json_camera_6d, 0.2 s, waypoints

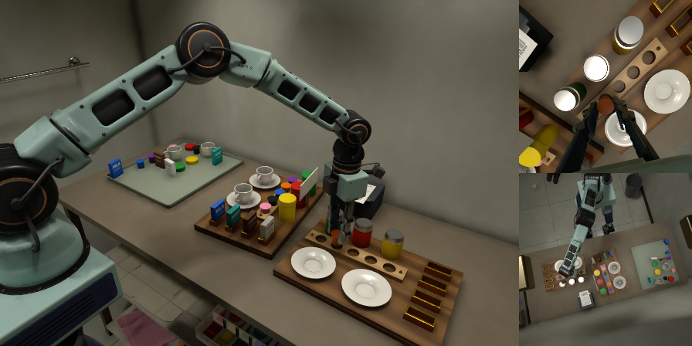R 202 148 887, 1 87 48, 39 44 -81, 34. Base. Camera 1424, -1 -87 -49
{"arm": {"position": [0.202, 0.148, 0.887], "rotation": [0.919, -0.199, 0.340, 0.393, 0.441, -0.806], "gripper": 0.034}, "base": [0.000, 0.000, 0.000]}

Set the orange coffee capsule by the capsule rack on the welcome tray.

{"arm": {"position": [0.202, 0.149, 0.888], "rotation": [0.919, -0.200, 0.339, 0.393, 0.441, -0.807], "gripper": 0.032}, "base": [0.000, 0.000, 0.000]}
